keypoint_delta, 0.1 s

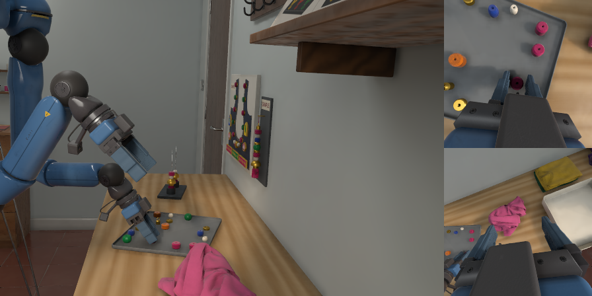R -156 199 889, 70 71 -2, -3 0 -100, 94. L -185 490 1246, 57 82 1, 1 1 -100, 35. Camera 515, 1 16 99, 100 -5 0

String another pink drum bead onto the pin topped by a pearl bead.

R500500500 L500500500500499535500500465
